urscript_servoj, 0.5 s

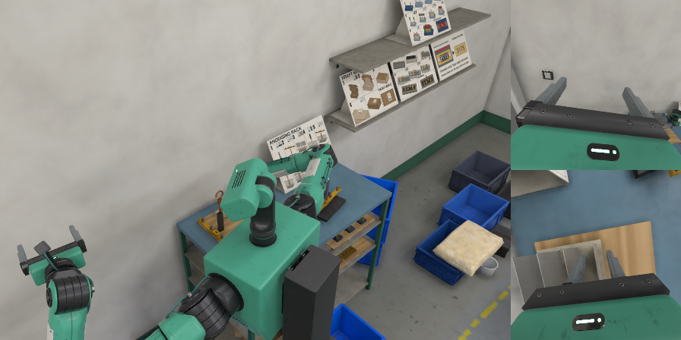R joints 78 74 -107 94 66 -76 -49, 489 -605 91, -8 -37 -93, -97 23 0, 41. L joints 46 69 35 125 -89 86 19, 386 439 743, 94 -34 -7, -34 -94 -1, 110. Torso joints 729. Base. Camera -490 754 1519, 48 -64 -59, -81 -59 -1
servoj([1.3693, 1.2995, -1.8633, 1.6426, 1.1463, -1.3264, -0.8472]) # right
rq_move(159) # right
servoj([0.8024, 1.1988, 0.6067, 2.1813, -1.5525, 1.5079, 0.3344]) # left
rq_move(0) # left
set_torso([0.729])
set_base([0.000, 0.000, 0.0000])

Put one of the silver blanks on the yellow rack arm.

servoj([1.3888, 1.2794, -1.9304, 1.6233, 1.1484, -1.2790, -0.8276]) # right
servoj([0.8060, 1.2045, 0.6021, 2.1786, -1.5502, 1.5043, 0.3357]) # left
set_torso([0.728])
